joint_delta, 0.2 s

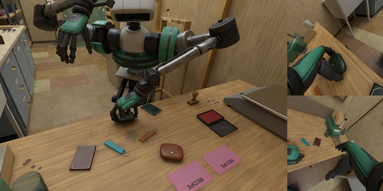R joints 129 38 -78 111 -98 98 -109, 489 -64 285, 0 0 -100, 100 0 0, 96, tips 15 -12 123, 21 106 124, 4 106 125, -13 107 122, -28 104 102. L joints -36 131 37 125 95 -22 8, 461 96 19, 0 -1 -100, -54 84 -1, 76, tips 15 0 124, 24 -91 126, 6 -91 125, -10 -40 64, -21 -39 57. Torso joints 155. Camera 957 304 462, -82 -22 -52, -28 96 5

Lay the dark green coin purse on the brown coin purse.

L519487517504538471474484t500488501i499507500m500507500r500500497l501500498
